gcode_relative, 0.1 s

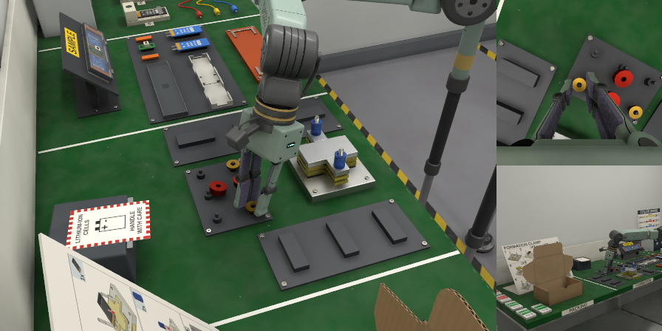R 704 373 24, 24 18 -95, 61 -79 0, 21. Base. Camera 758 946 589, -6 -76 -65, -99 11 -3

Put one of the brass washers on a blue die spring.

G91 G1 X-0.1 Y-0.1 Z2.7 A0.0 B0.0 C0.0 S15.8
